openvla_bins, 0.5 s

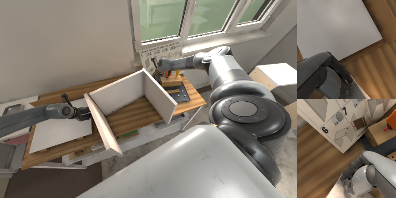R -8 -129 848, -75 58 32, 40 3 91, 0, tips 16 45 121, 24 54 125, 6 52 125, -14 63 121. L -376 78 707, 59 -12 80, 63 -55 -55, 0, tips 16 -38 120, 24 -52 125, 6 -50 124, -13 -51 121. Base. Head -29 55. Camera 1516, 0 -57 -82

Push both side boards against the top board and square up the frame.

128 128 129 128 127 126 1 128 127 127 128 129 128 128 128 128 128 128 128 128 128 129 128 128 128 0 129 119 125 128 133 125 128 131 126 128 128 128 128 128 128 128 128
